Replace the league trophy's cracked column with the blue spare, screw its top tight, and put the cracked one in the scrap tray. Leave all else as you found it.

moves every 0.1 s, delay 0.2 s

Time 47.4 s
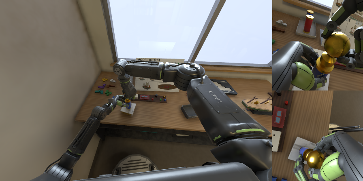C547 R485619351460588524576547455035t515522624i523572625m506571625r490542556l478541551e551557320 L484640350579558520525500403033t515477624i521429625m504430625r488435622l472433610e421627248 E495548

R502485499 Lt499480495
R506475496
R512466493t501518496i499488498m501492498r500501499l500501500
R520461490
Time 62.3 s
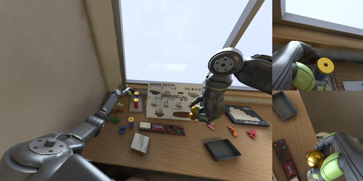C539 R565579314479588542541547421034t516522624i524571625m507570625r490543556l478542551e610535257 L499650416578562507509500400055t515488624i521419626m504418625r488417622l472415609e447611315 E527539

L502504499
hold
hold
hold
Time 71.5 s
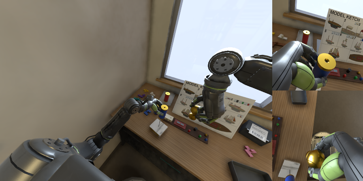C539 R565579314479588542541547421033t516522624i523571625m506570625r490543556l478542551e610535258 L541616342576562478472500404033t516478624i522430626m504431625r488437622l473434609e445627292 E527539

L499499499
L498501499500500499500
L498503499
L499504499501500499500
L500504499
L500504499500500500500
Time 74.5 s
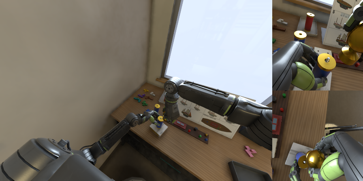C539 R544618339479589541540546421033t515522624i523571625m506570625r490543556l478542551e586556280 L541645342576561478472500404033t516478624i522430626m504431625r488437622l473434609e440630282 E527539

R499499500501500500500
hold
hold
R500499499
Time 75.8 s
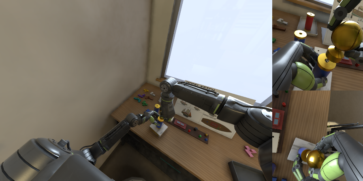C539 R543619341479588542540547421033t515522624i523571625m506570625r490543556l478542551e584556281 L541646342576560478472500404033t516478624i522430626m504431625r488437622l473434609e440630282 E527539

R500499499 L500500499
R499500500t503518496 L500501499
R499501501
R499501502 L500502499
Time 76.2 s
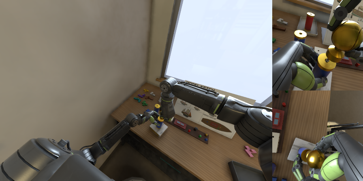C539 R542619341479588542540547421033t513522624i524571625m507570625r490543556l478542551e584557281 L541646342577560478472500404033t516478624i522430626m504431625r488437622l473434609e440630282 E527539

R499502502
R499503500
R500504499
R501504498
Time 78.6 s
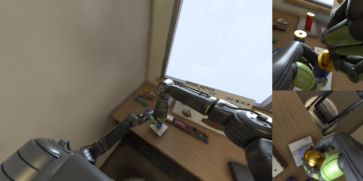C539 R542624343521588542460547421033t516522625i524571625m507570625r490543556l478542551e579562283 L541646343577560478472501404033t516478625i521430626m504431625r488437622l473434609e440630282 E527539

R498499502501557499500
R499499502501557500500e501499501
R499499502501557500500
R500499502501556500500
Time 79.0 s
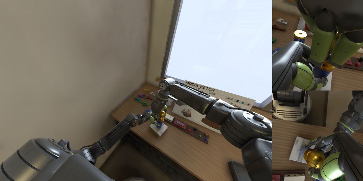C539 R542624343546588510414547480034t515521625i524571625m507569625r490543556l478542551e578562283 L541646343577560478472501404033t516479625i521430626m504431625r488437622l473434609e440630282 E527539

R501499502501557500500
R502499502501557499500e507495498
R502499501501557499500 Lt498478494i500515496
R503499500501557499500
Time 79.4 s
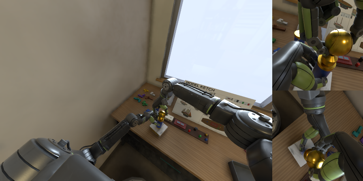C539 R543623343538588471429547552034t514521625i524570625m507569625r490543556l478542551e581561282 L541646343577560478472501404033t516479625i521430626m504431625r488437622l473434609e439630282 E527539

R504499500501557500500e509494497
R504499499501557499500e508491496
R503499498501557499500e506493497 Le501498500
R503500497501557499500t505520495m499494499
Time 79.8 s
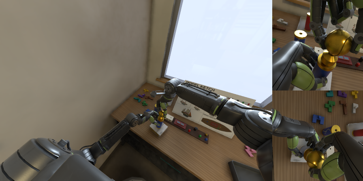C539 R543624343502588453495547588034t514522625i524571625m507570625r490543556l478542551e585559281 L541646343577560478472500404033t516479624i522430626m504431625r488437622l473434609e439630282 E527539

R503499496501557499500
R503499496500557499500e501495500
R502500496500557499500e498495500
R501499495500556499500e497498502
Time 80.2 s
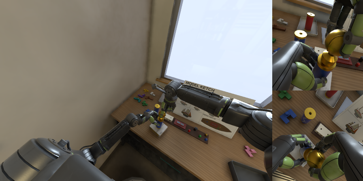C539 R543623342465588468564547560033t515522625i523571625m506570625r490543556l478542551e587556280 L541646343577560478472500404033t515478624i522430626m504431625r488437622l473434609e439630282 E527539

R500500495500557499500
R500500495500557499500
R499499495500556499500
R499499496500547499500e493503503
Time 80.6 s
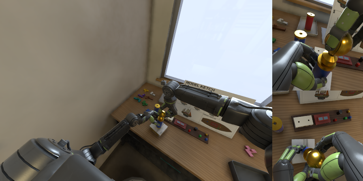C539 R542623342453588506588547490033t516522624i523571625m506570626r490543556l478542551e586556280 L541646343577560478472500404033t515478624i522430626m504431625r488437622l473434609e440630282 E527539

R499500497500536499500e493500503 Lt500479495m501506498
R500500498500520500500
R501500498500507500500
R501499498
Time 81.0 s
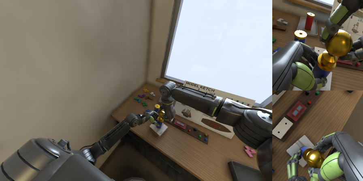C539 R542625342463588529570547446033t516522624i524571625m506570626r490543556l478542551e584558281 L541647343577560478472500404033t515478624i522430626m505431625r488437622l473434609e440630282 E527539

hold
R501500499500499500500t501514497i499491498m500496499
R501499499500497500500t500505499i500497499m500499499
R501499499500493500500t500499500i500501500m500501500
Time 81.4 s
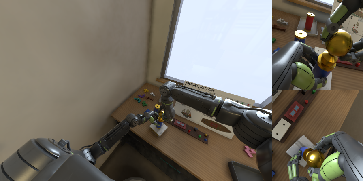C539 R542625342463588529569547445033t516522624i524571625m506569626r490543556l478542551e584558281 L541647343577560478472500404033t515478624i522430626m505431625r488437622l473434609e440630282 E527539

R502498500500485500500t500497500i500503500m500503500
R503497500500477500500t500495500i500505500m500505500
R503497502500466500500t499494500i500508500m500510500r500498504l501498502
R502497503500456501500i500504500m500507500r500499504l500499503
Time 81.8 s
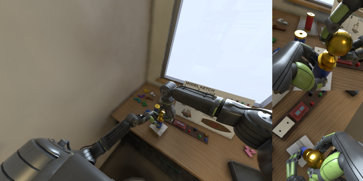C539 R543624342458588520580547461040t517518625i524575625m506573626r490543556l478542551e585558281 L541647343577560478472500404033t515478624i522430626m505431625r488437622l473434609e440630282 E527539

R501498503500450501500t499498500i500501500m500503500r500498507l500498506e504495499
R500499503500446500500t499500500l500500504
R499499503500444500500r500500504l500500502
R497498503499444500500r500500502l501500502
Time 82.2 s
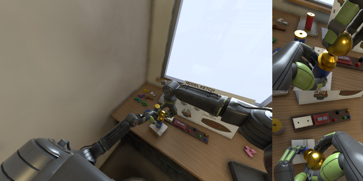C539 R543623343455588487585547526050t516514625i524579625m506579626r490540563l478540556e587556280 L541646343577560478472500404033t516478624i522430626m505431625r488437622l473434609e440630282 E527539

R497499502499443500500r500500502l500500502e498500500
R496499501500443501500 Lt501478495e500499500
R496499500500444501500r500500501l500500501
R495500499500444500500l501499501
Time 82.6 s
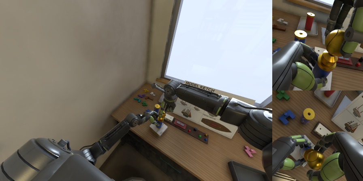C539 R542623343481588457535547581049t515515625i524579625m506579626r490540565l478540558e586557280 L541647343577560478472500404033t516479624i522430626m505431625r488437622l473434609e440630282 E527539

R495498499500443500500e493503502
R496499497500443501500e493503503
R497499497500444501500e492505504
R497499496500444500500
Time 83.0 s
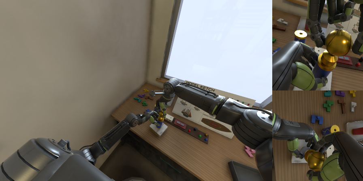C539 R542623343520588458462547579049t515515625i524579625m506579626r490540566l479539559e583559281 L541646343577560478472500404033t516478624i522430626m505431625r488437622l473434609e440630282 E527539

R497499494500443500500
R499498494499444501500
R500500494499444500500e493501502 L501502498
R500499494500444500500e494498503
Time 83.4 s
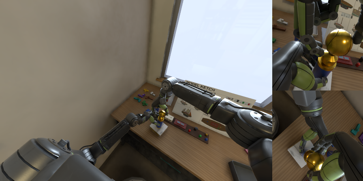C539 R542622343545588487415547523049t515515625i524579625m506579626r490540566l479539559e580561283 L541646343577560478472501404033t516478625i522430626m505431625r488437622l473434609e440630282 E527539

R502498495500443500500e496500502
R503499495499443501500e497501502
R504499495499444501500
R504499496500444500500
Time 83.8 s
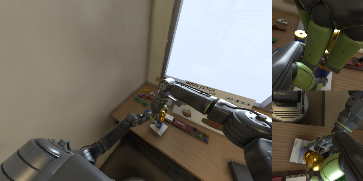C539 R542623342539588526427547450050t515514625i524579625m506579626r490540566l479539559e579561283 L541646343577560478472501404033t516478625i522430626m505431625r488437622l473434609e440630282 E527539

R504499497500444500500e503497499
R505499498499445500500e503496499
R505499498499453500500e503496500
R503500498499464500500
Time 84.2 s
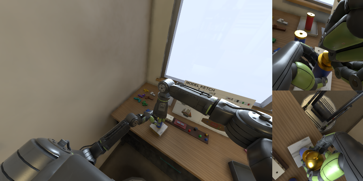C539 R542623342506588547490547412049t515515625i524579625m506579626r490540566l479539559e581560282 L541646343577560478472501404033t516478625i522430626m505431625r488437622l473434609e440630282 E527539

R502499499499480500500
R501498500500494500500
hold
hold
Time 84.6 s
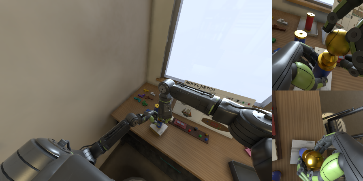C539 R542622342490588546520547414049t515515625i524579625m506579626r490540566l479539559e582559282 L541646343577560478472501404033t516478625i522430626m505431625r488437622l473434609e440630282 E527539

R500499498500502500500t500505500i500495500m500494500
R500499498500505500500
R500500499500508501500t500505500i500495500m500494500
R500500499500511500500t500500499i500495500m500494500
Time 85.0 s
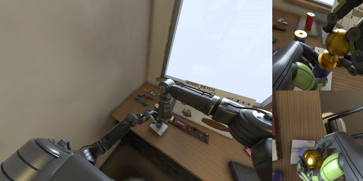C539 R542622342492588546517547413042t515518625i524575625m506575626r490540566l479539559e582559282 L541646343577560478472501404033t516478625i522430626m505431625r488437622l473434609e440630282 E527539

R499499498501521500500t500499500i500495500m500494500
R498499499501532500500i500501500m500494500
R497499500501544500500t501504500i500499500m500498499e495500502
R496499501501553500500t502513498i499496499m500496498r500500498l500500498 L500503498
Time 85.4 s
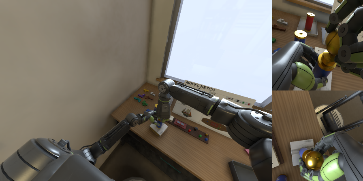C539 R542622342506588546489547412039t514516625i524572625m506569626r490540566l479539559e581561282 L541646343577560478472501404033t516478625i522430626m505431625r488437622l473434609e440630282 E527539

R496498502501557500500t502519497i499492499m500493497r500500497
R497499502500558500500t502520496i499491498m500491497l501500497 L500502498
R498499502500558500500r500500497e498499501
R498499502501558500500t504519496r500500497l501501497 Lt499478494m499506498
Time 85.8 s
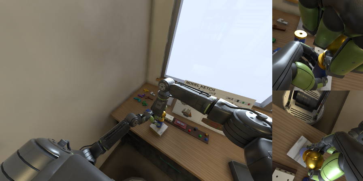C539 R542623343539588526427547450036t513519624i524570625m506569625r490540563l479539557e578562283 L541646343577560478472501404033t517479625i522430626m505431625r488437622l473434609e440630282 E527539

R499498502501558499500
R500498501501558499500r500500497l500500498
R501499501501559500500t505519496l500500498e508497497
R502499501501556500500r499501497l500500498
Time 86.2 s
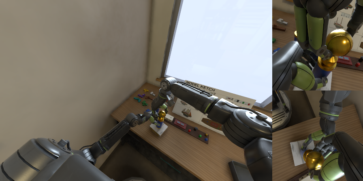C539 R542623343545588486416547525036t513519624i524570625m506569625r491540560l479540554e579561283 L541646342577560478472501404033t516479624i522430626m504432625r488437622l473434609e439630282 E527539

R502499500501542500500
R501499499501527500500
R500499498500520500500t506519496r500501499l500501499e501495501 L500502498
R499499498500519499500
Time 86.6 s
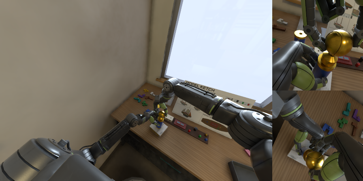C539 R542623343527589462448547572036t513519624i524570625m506569625r490541557l479540552e582561281 L541646342577560478472501404033t516479624i522430626m504432625r488437622l473434609e439630282 E527539

R499499498500519499500
R499499498500519500500r500501499l500501499
R500499498500519500500
R500499498500519500500
